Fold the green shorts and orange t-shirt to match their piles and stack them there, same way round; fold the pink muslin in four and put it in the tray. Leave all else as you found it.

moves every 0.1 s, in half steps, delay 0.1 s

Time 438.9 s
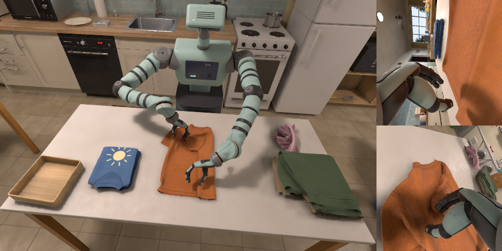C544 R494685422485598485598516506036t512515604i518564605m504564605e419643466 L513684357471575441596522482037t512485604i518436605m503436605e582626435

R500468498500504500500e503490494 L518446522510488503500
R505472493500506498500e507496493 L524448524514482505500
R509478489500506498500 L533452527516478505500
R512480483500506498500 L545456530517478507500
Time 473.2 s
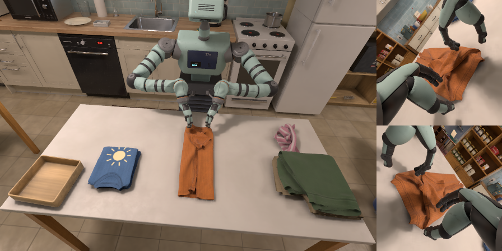C544 R506687446502600492529491405045t512510605i517568605m503568605e428653498 L536687446496600492542509590045t512489605i518432605m504432605e621652482

R500520500 L502518498
R500522500 L502520498
R500520500 L502520498
R500516500 L502518500
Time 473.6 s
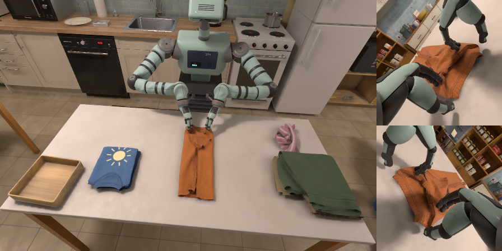C544 R506692445502600492529491405045t512510605i517568605m503568605e429656499 L536692445496600492542509590045t512489605i518432605m504432605e622655483

R500512502 L502512500
R500508502 L502508500
hold
R500500502
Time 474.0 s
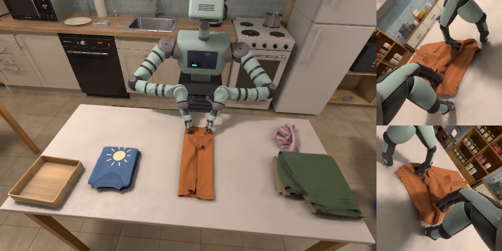C544 R506695445502600492529491405045t512510605i517568605m503568605e429657500 L537695444496600492542509590045t512489605i518432605m504432605e622656484

hold
Rm501500500
R500500500t501502500i500498500m501498500 Lt500498500i500502500m500502500
Rt501506500i500496500 L498498500t501494500i500504500
R502500498t501514498i500492499m500495499 L498498498t501487498i500508499m500504499
R502500496t502525495i500485498m500492498 L498498498t502477495i499515498m500508499
R502500496t502527493i500483497m500490498 L498498498t502476493i499516497m500510498
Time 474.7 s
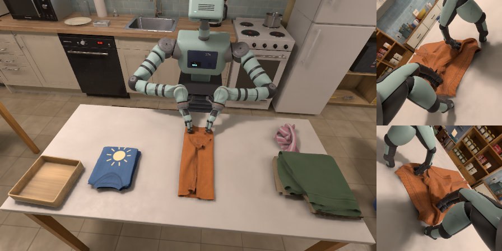C544 R506695444502600492529491405034t513518604i517563605m504565605e429657499 L536695444496600492542509590033t513481604i518437605m504435605e621656484

R502498498t503527489i500480494m500487497 L498496498t501482494i500513497m500509498
R500496500t501514494i500487496m500490498 L498496498t500492498i500508498m500507499
R500496498t500504500i500494499m500494500 L498496498t499501502i500502500m500504500
R502496498t500500502i499496500m500498501 L498496498t499503503m500502501
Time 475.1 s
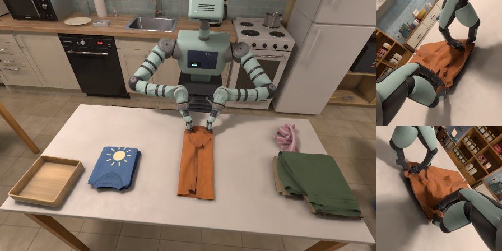C544 R506695444502600492529491405003t514537599i518551603m504554603e430657499 L536695443496600492542509590002t514463599i517450602m504445603e621656484

R502498498t499498502i499498500 L498496498t499504503i500500501
R502498498t499498502i500498500 L500498498m500501501
R502498498t499496501i500499500m500500501 L500498496t500502501
R502498496t499492503i501502502 L498496496t500499500i500501500m500502500
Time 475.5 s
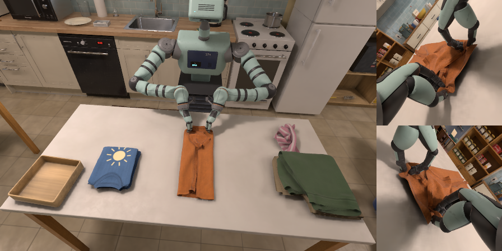C544 R507695443502600492529491405006t514533602i517550604m504553604e430657499 L536695442496600492542509590006t513467602i517450603m504446604e620656483

Rt500498501i500502501m500501501 L498496498t501493498i500505499m500504499
R502498498t501508498i500497499m500499500 L498498498t501489496i500508498m500505499
R502498498t502522492i499489496m500494498 L498498498t502480490i500514494m500508497
R502498498t504530485i499482492m500490496 L498496498t503477487i499516492m500509496
